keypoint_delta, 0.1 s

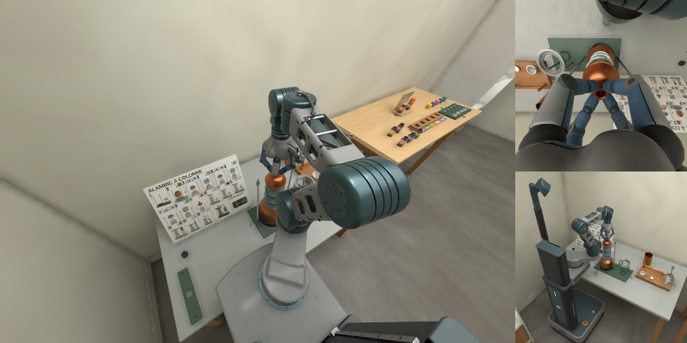R 70 474 432, 0 100 0, -97 0 25, 16, tips 0 -18 156, 17 0 156, 0 17 156, -18 0 156. Base. Camera 837, 0 75 67, 100 0 0

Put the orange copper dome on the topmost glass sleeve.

R500499501484499503514499496t500521489i459501466m500460467r540501467
